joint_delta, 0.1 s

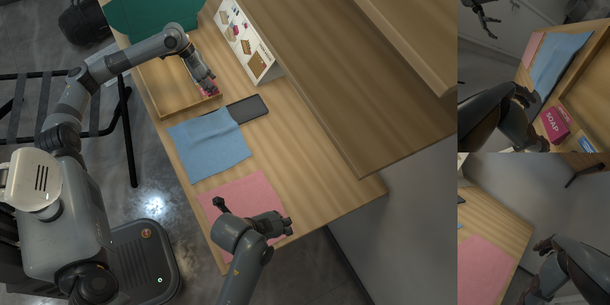R joints 56 75 -21 108 -107 93 -142, 536 -217 263, 0 0 -100, 100 0 0, 96, tips 17 -13 122, 29 106 123, 6 107 125, -18 107 121. L joints 22 69 -3 90 103 -76 -86, 603 420 97, 48 2 -88, -8 100 -1, 73, tips 17 -2 124, 28 -91 125, 6 -92 125, -13 -40 66. Torso joints 542. Base. Camera 352 -384 1207, 17 39 -90, 93 -37 2

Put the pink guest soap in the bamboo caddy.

L499499501500500500496500t500500500i500500500m500500500r500500500 B500500500
